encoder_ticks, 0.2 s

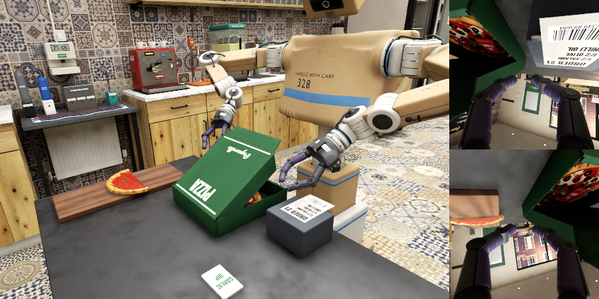R joints 88 53 -118 131 -9 -54 27, 450 -185 126, 75 31 -58, -25 95 19, 26, tips 0 -21 146, 0 21 147. L joints 88 53 -118 131 -10 -54 28, 447 186 124, 75 -31 -58, 25 95 -19, 22, tips 0 19 146, 0 -19 146. Torso joints 548. Base. Camera 953 637 465, -53 -77 -35, -81 58 -4
3053,2647,703,3541,1940,1438,2356,26,0,-21,146,0,21,147,3050,2647,702,3543,1937,1433,2362,22,0,19,146,0,-19,146,548,0,0,2048

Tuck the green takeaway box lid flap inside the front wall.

3084,2639,705,3540,1877,1459,2413,34,0,-29,146,0,29,147,3063,2643,704,3533,1913,1455,2377,22,0,19,145,0,-19,146,548,0,0,2048
